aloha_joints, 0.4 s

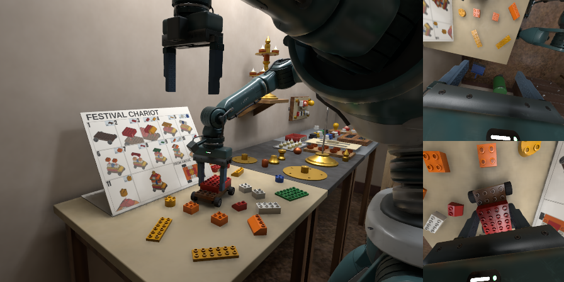R joints 87 6 -116 80 -88 63 -27, 447 8 51, 0 1 -100, 98 19 0, 62. L joints 118 63 -92 128 -66 100 -24, 321 233 345, 1 0 -100, -100 1 -1, 103. Torso joints 425. Base. Camera -24 586 346, 62 -76 -21, -77 -64 3
[2.052, 1.101, -1.606, 2.235, -1.155, 1.740, -0.413, 0.94, 1.512, 0.113, -2.033, 1.404, -1.541, 1.094, -0.471, 0.57, 0.425, 0.000, 0.000, 0.000]

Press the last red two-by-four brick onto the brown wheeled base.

[2.055, 1.100, -1.605, 2.233, -1.152, 1.743, -0.413, 0.94, 1.530, 0.118, -2.051, 1.417, -1.524, 1.081, -0.469, 0.48, 0.424, 0.000, 0.000, 0.000]
